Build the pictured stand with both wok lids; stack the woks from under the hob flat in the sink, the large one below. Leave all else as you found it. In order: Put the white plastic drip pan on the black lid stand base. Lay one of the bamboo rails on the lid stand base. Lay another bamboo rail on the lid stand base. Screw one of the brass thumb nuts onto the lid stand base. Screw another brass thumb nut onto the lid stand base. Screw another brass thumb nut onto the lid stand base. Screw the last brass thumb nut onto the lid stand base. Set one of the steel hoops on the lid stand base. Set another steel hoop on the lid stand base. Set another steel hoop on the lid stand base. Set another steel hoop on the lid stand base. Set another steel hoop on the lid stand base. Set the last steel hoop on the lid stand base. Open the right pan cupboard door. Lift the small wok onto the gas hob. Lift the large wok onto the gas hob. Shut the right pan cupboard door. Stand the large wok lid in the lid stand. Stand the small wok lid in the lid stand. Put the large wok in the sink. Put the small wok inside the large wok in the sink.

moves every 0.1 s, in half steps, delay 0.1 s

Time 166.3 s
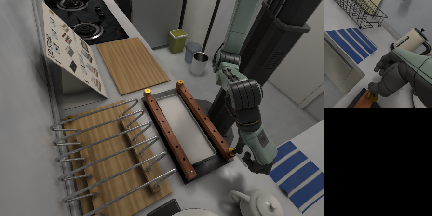C551 R582636308500600501567501426036t526530648i531585650m508585650r487548579e576611405

R460500494t492498500
R463500511t493495501
R468500526t495491502
R482500535t498489502
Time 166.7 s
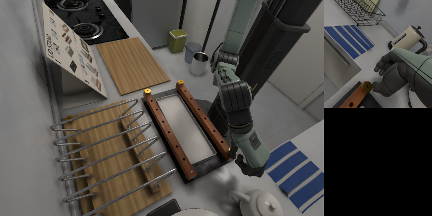C551 R575636307500600500568500426032t516535647i531585650m508585650r487548579e573609402

R500502537t502489502
R518502532t504492501
R530500521t504497500
R534500505t503501500
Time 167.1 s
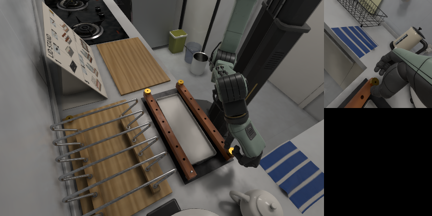C551 R576636314500600500568500426044t517523649i531585650m508585650r487548579e574612408

R531502488t502504499
R523502476t502505499
R513500466t500507499
R498500463t498508499
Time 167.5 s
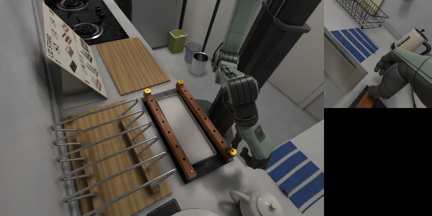C551 R582636312500600501567501426045t523521649i531585650m508585650r487548579e576612408

R481498465t495508499
R467500475t490506499
R457500491t489500500
R461500510t492496501
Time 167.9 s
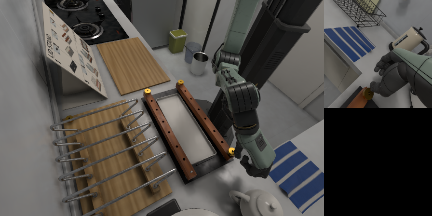C551 R578636306500600501567501426032t521534647i531585650m508586650r487548579e575610402

R468500526t494492501
R484500536t499491502
R500500537t502492501
R518500530t504495501
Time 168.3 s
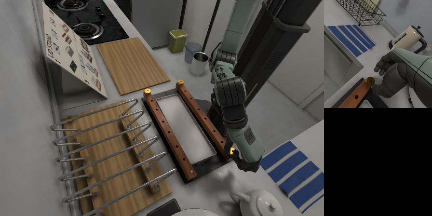C551 R573636311500600500567500426039t513527648i531585650m508585650r487548579e573611405

R531502519t504497501
R534500503t504500500
R533500489t504502500
R525500477t503505500
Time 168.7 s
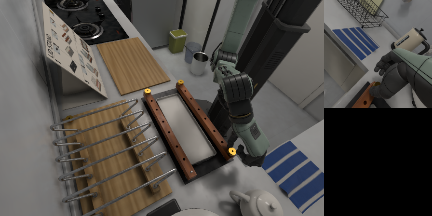C551 R579636314500600500567501426047t518520649i531585650m508585650r487548579e575613409

R513500466t502508499
R498500463t499509499
R481500465t495508499
R465500474t491506499
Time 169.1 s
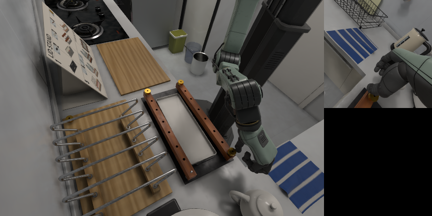C551 R582636308500600501567501426040t529527649i531585650m508586650r487548579e576611405

R454500486t489500500
R460500498t491496500
R477500501t493492501
Rt499495500
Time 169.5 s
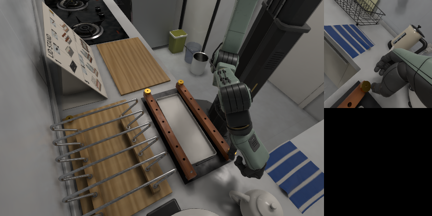C551 R574637305500600501567500426036t517531648i531585650m508585650r487548579e573609402

Rt503497500
hold
R498498510i500501500
R492498529t501505500i500499500m500498500
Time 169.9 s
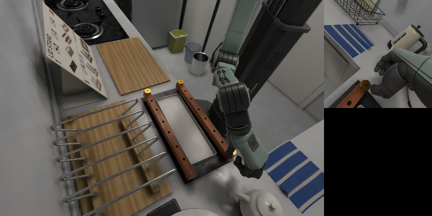C551 R574636305500600500568500426039t519527648i531585650m508586650r487548579e572609402

R492500539t502511499i499495500m500495499r500501497
R504502540t504517497i499491499m500492498r500500496
R520502533t505516497i499491499m500492498
R534502524t506493502i501503501m500503501r500500503
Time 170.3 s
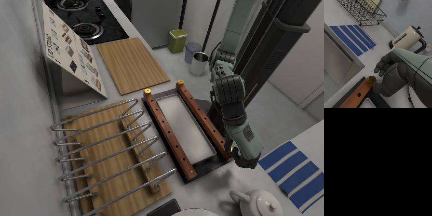C551 R573636313500600500567500426025t513536647i530579649m508579648r487549576e573612407

R543504507t510490503i501506501r500500504
R543510491t510488503
R531514478t512493502
R518514471t513501500
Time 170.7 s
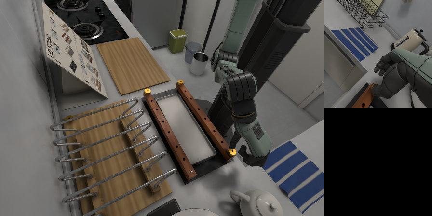C551 R580635313499600500568501426044t514520649i531583650m508583650r487548580e576613408

R503514468t512508500
R490514469t509515499
R479512475t504521498
R470512488t500525498
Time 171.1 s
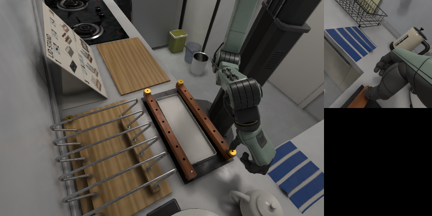C551 R579635308498600502567503426055t530510650i531584650m508584650r487548580e575610403

R469512502t494528497
R474512517t492527497
R487514524t489523496
R502514527t488518497
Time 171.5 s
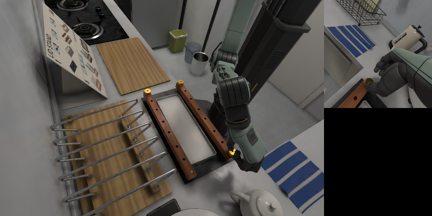C551 R573635310499600502567502426035t531530648i531584650m508584650r487548580e573610403

R517512526t489512498
R531512517t491508499
R538512504t496504499
R539512490t501504499
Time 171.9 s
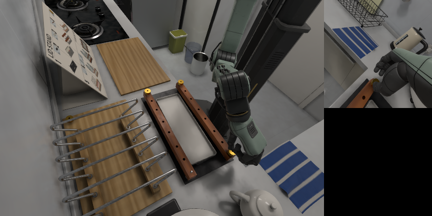C551 R576635315499600501567501426030t513535647i531584650m508584650r487548580e574613408

R534512476t507505499
R524512464t510510499
R508512461t513516499
R495512464t512523498
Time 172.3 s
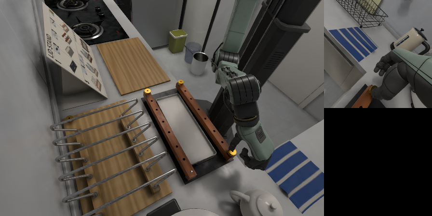C551 R580635311498600501567502426050t513515649i531584650m508584650r487548580e576611406

R480508469t509529496
R467500473t503533495
R461496490t498535494
R467496513t496535493
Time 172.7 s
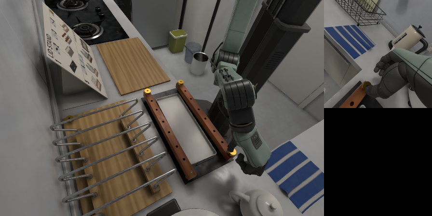C551 R574634306499600502567502426043t526522650i531584650m508584650r487548580e573609401

R485500540t498518495
R505498552t496490502
R511506543t496481505
R506520520t497482504
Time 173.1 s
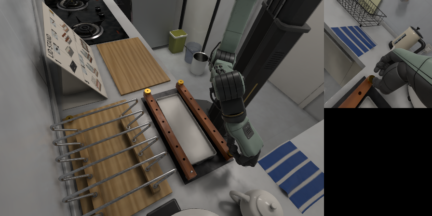C551 R572634315500600500568500426022t521543646i531584650m508584650r487548580e572612407

R501524504
R500514500
hold
hold
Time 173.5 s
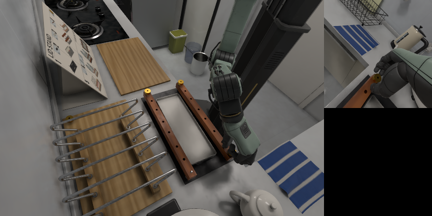C551 R572638316500600500568500426035t519529648i531584650m508584650r487548580e573613410

hold
hold
R500498498
R503494496
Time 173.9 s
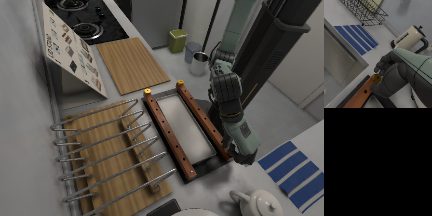C551 R572638316500600500568500426036t519529648i531584650m508584650r487548580e573613410

R508490493
R522494494
R535498497
R539500492
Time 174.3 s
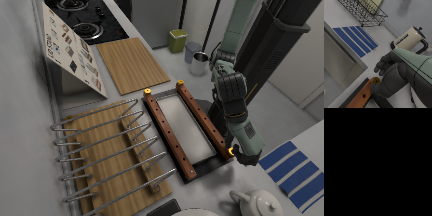C551 R576636315500600501568501426038t519527649i531584650m508584650r487548580e574613409

R532500482
R521502470t500505500
R506502462t499506500
R489500465t496506499
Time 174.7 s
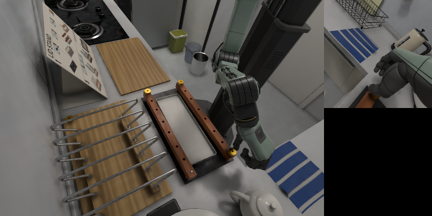C551 R582636311500600501567501426039t524526649i531584650m508584650r487548580e576612407

R474500470t492506499
R463500484t489501499
R459500500t491497500
R465502519t493493501
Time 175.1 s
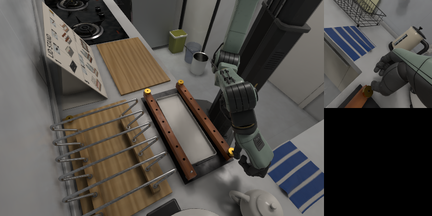C551 R577636306500600501567501426027t520538647i531584650m508584650r487548580e574610402

R477500532t497491502
R495500536t501492502
R509502533t504494501
R524502523t505497500
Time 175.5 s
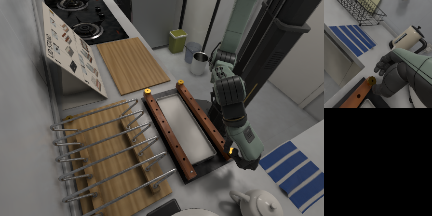C551 R573636312500600500567500426037t513528649i531584650m508584650r487548580e573611406

R532500513t506499500
R533500497t505502500
R530500482t504505500
R518500471t502505500
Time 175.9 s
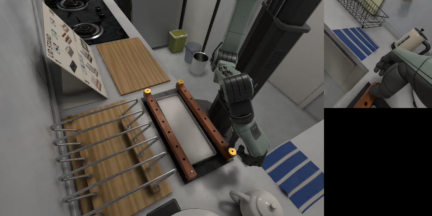C551 R580637314500600500568501426042t521523649i531584650m508584650r487548580e576613409

R505500464t499507499
R489500465t497507499
R473500472t493506499
R462500486t491502499
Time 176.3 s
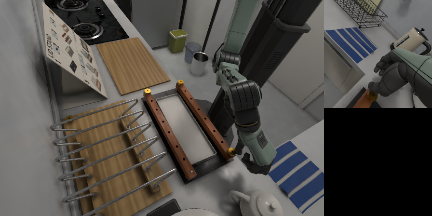C551 R581637308500600501567501426033t526532648i531584650m508584650r487548580e576611404

R461500502t491497500
R463500519t493493501
R475500530t496489502
R492502537t500488502
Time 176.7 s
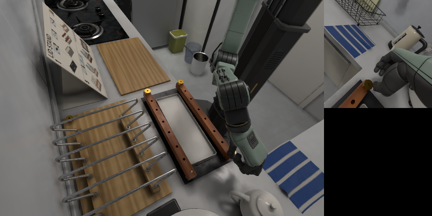C551 R574636308500600500567500426028t515536647i531584650m508584650r487548580e573610403

R509502537t503490502
R523502527t505493502
R532502513t505497501
R533500497t504500500
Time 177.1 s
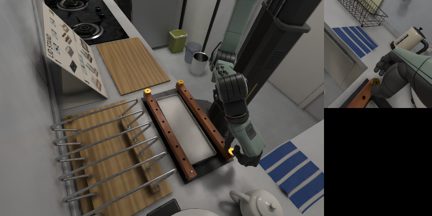C551 R576637315500600500568500426042t516523649i531584650m508584650r487548580e574613409

R530500484t503503500
R527490469t502506499
R519484459t500508499
R493488456t498508499
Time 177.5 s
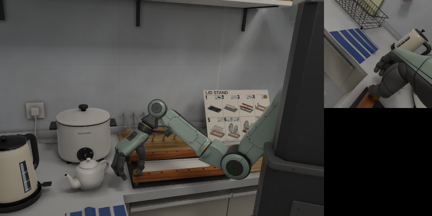C518 R475635471501600500413501450041t523524649i531584650m508584650r487548580e571612457

R470496540t498504499
R492498550t498501500
R514498548
R536500536
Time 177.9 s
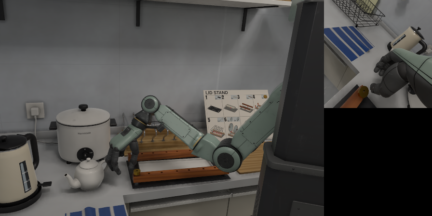C518 R471635479501600500413501450036t520529649i531584650m508584650r487548580e565608461

R548500518
R550500496
R544500480
R528514482
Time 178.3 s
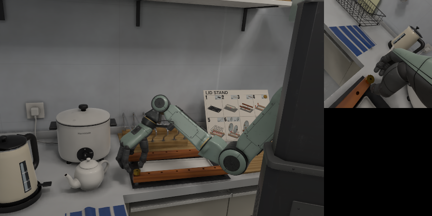C518 R481634482500600500413500450036t519529649i531584650m508584650r487548580e571611461

R510524492
R502518498
hold
hold
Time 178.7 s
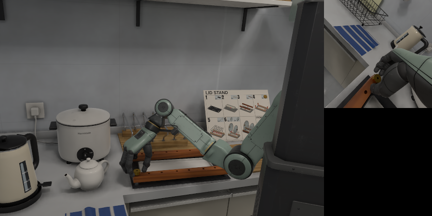C518 R483638480500600500413500450036t519529649i531584650m508584650r487548580e575613459

hold
Rt500504500i500497500m500497500
Rt500507500i500493500m500494500
R500500502t500510500i500490500m500491500
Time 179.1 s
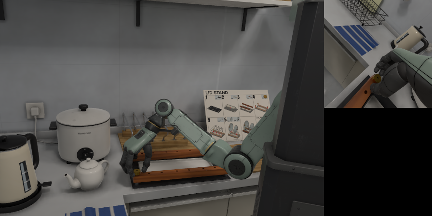C518 R483638480500600500413500450033t519530649i531582650m508582650r487548580e575613459

Rt500503500i500499500m500499500
Rt501513496i499494498m500494498r500500498
R500500500t503525491i498489496m500489495r500500496
Rt504533486i498484494m499484493
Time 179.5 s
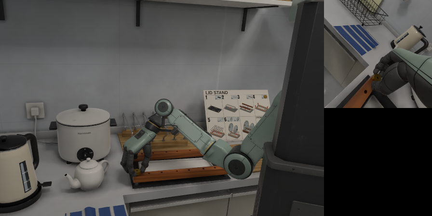C518 R483638480501600500413500450020t519538648i531576649m508577649r487548579e575613459

Rt504531488i498485495r500500496
Rt503531488i498485495m499485494r500500497
Rr500500497
Rr500501497
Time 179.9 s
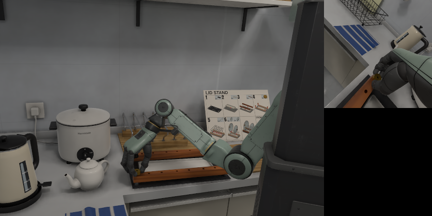C518 R483638480500600500413500450016t520539648i531574649m507576649r487548574e575613459

Rr500501497
R498498500500518500500
R498498500500548500500t503529488i497488496m500486494r500501497
R498498498502568502500
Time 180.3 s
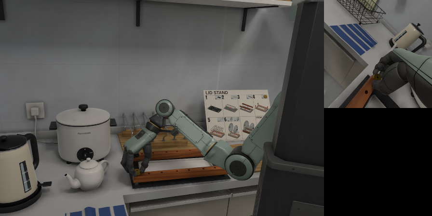C518 R483638480501600500409501459016t520539648i532573649m507575649r487549571e576614458

R498498498502572502500t502528489m500487495r500501498
R498498500500570500500
R498498500500566500500r500502499
R498498500502550502500t502527490i498488496
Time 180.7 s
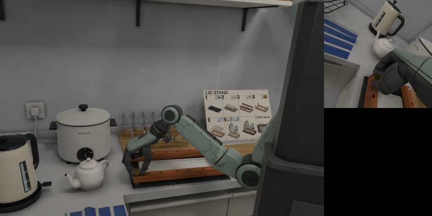C518 R483638480501600499401501511017t519539648i531574649m507576649r487551568e583618450

R500498502502526502500t503526490i498489496
Rm500487494
hold
Rt504525491i497490497
R500498504500510500500
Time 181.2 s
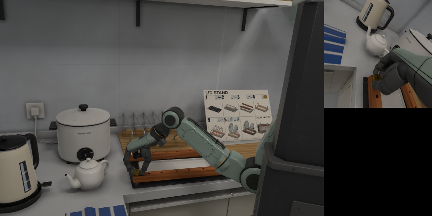C518 R483638479500600500404500528017t518539648i531573649m508576649r487552567e586619447

R500498504500530500500
R500498504500546498500
R500498502500552498500t504524491
R500498504502540500500
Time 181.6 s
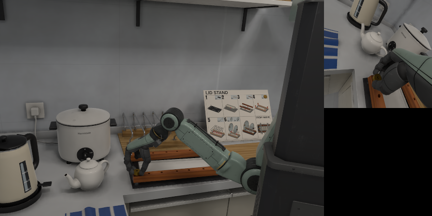C518 R483638479500600499411500545017t518539648i531574649m508577649r487552567e585619446

R502498506502520500500
hold
hold
R502498506500522498500t507525491i498491497
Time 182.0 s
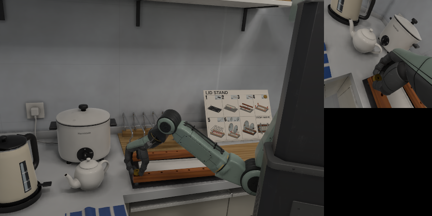C518 R483638479500600500420500561017t516539648i531573649m508577649r487552567e584619444

R502498506500542498500
R504498506502552500500
R506498506502550500500
R506498506500532498500
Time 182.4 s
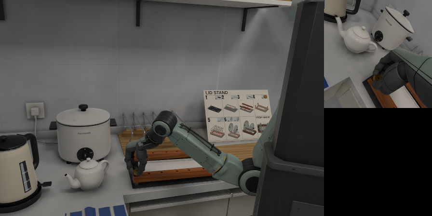C518 R482638479499600500438500578016t519540648i531571649m508578650r487552567e581618443

Rt506525491m499484493
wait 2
Rt504513496i499496498m499491497
Rt500500499i500500501m500499500
Rt500499500i500501500m500501500
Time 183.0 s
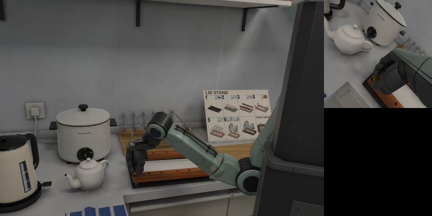C518 R482638479499600500448500586016t518539648i531571649m509578650r487552567e579617442

hold
Rt499501500i500500499m500501500
Rt499500500i500500499m500502500
Rt499496500i499504500m500505500r500500501
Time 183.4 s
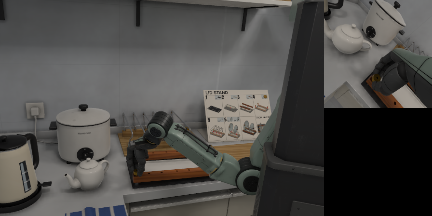C518 R483638480500600500449500586022t518536648i531575649m509579650r487552567e579617443

Rt500491500i499510500m500507500r500498505
Rt501490500i499511501r500499506
Rt502494500m500502500r500499506
Rt501499501i500502501m500499500r500499506
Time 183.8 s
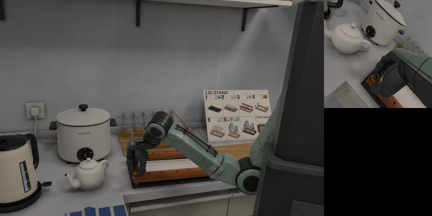C518 R483638480500600500449500586039t518528648i530585650m509586650r487551573e579617443

Ri500499500r500498505
Rr500498504
hold
R500484498
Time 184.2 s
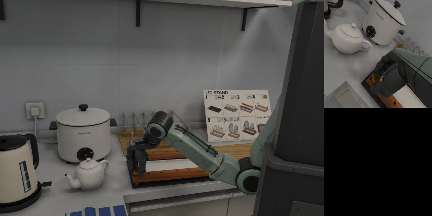C518 R483638480500600500449500586038t519528649i530585650m509585650r487549579e579617443

R498458496500498500500r500500501
R486436482500488500500
R468428460500476500500
R453426444498466498500
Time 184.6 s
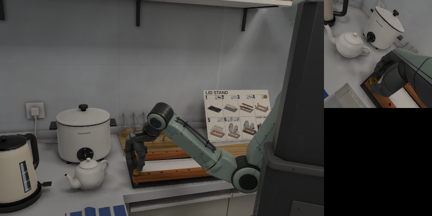C518 R481627477500600500444500583038t519528649i530585650m509585650r487548580e575616443

R451426440498462498500
R451426440498462500500
R451428440498462500500
R453428440500462500500
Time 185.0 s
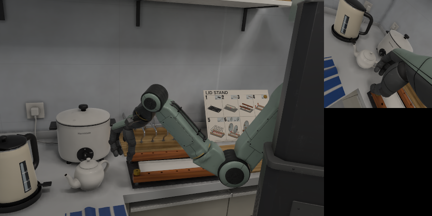C518 R470611463501600499423501564038t519528649i530585650m509585650r487548580e563610442

R453428440500464500500
R453428440498464502500
R453428440498462502500
R459432444500464500500
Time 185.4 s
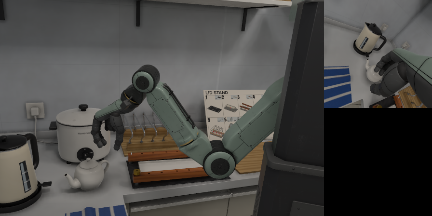C518 R460595450501600500408501539038t519528649i530585650m509585650r487548580e550602440

R464440452500470502500
R476458466498480502500
R490480486498490500500
R498496498
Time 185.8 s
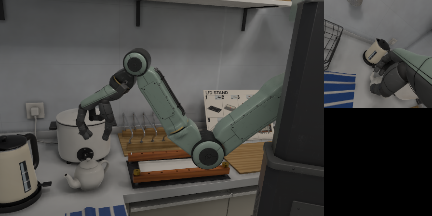C518 R453584441500600500402500520038t519528649i530585650m509585650r487548580e539593438

R500500502500500502500
hold
hold
R502504500
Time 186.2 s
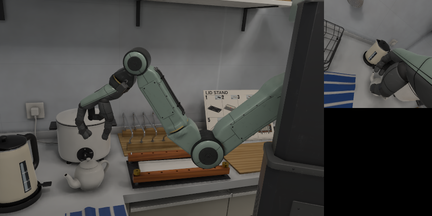C518 R453584441500600500402500520038t519528649i530585650m509585650r487548580e539592438

R502510500e500510500
R500520500e498522500
R500532500e498532500
R500540500e500540500
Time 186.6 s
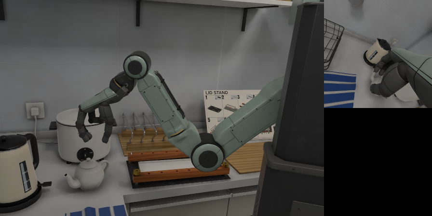C518 R453588441500600500402500520038t519528649i530585650m509585650r487548580e539595438

R500548500e504546500
R500554500e506548500
R500548500e504544500
R502540500e500540500
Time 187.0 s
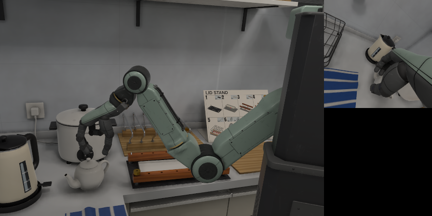C518 R453599441500600500402500520038t519528649i530585650m509585650r487548580e540605438

R500538500e498540500
R500540500e498542500
R500540500e498542500
R500542500e500542500
